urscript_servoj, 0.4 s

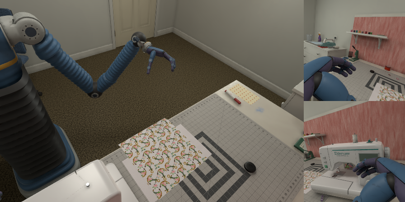R joints 24 15 -11 130 44 -74 48, 622 -48 213, 11 81 -58, 98 2 22, 116, tips 15 -24 140, 23 107 142, 6 107 142, -11 108 137. L joints 11 24 62 122 54 -83 34, 476 733 240, 76 -39 -52, -56 -80 -22, 116, tips 15 24 140, 23 -107 142, 6 -107 142, -11 -108 137. Torso joints 313. Camera 1075 166 827, -53 47 -71, 61 79 7
servoj([0.4123, 0.2634, -0.1891, 2.2768, 0.7652, -1.2832, 0.8451]) # right
rq_move(1) # right
set_thumb([0.015, -0.024, 0.140]) # right
set_index([0.023, 0.107, 0.142]) # right
set_middle([0.006, 0.107, 0.142]) # right
set_ring([-0.011, 0.108, 0.137]) # right
servoj([0.2006, 0.4104, 1.0880, 2.1312, 0.9374, -1.4490, 0.5960]) # left
rq_move(1) # left
set_thumb([0.015, 0.024, 0.140]) # left
set_index([0.023, -0.107, 0.142]) # left
set_middle([0.006, -0.107, 0.142]) # left
set_ring([-0.011, -0.108, 0.137]) # left
set_torso([0.313])

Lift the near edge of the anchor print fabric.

servoj([0.4955, 0.2246, -0.4781, 2.2920, 0.3626, -1.3693, 0.9323]) # right
rq_move(67) # right
set_thumb([0.015, -0.008, 0.142]) # right
set_index([0.023, 0.089, 0.142]) # right
set_middle([0.006, 0.089, 0.142]) # right
set_ring([-0.011, 0.090, 0.137]) # right
servoj([0.1691, 0.3557, 1.0648, 2.1007, 1.0225, -1.3313, 0.3647]) # left
rq_move(67) # left
set_thumb([0.015, 0.008, 0.142]) # left
set_index([0.023, -0.089, 0.142]) # left
set_middle([0.006, -0.089, 0.142]) # left
set_ring([-0.010, -0.090, 0.137]) # left
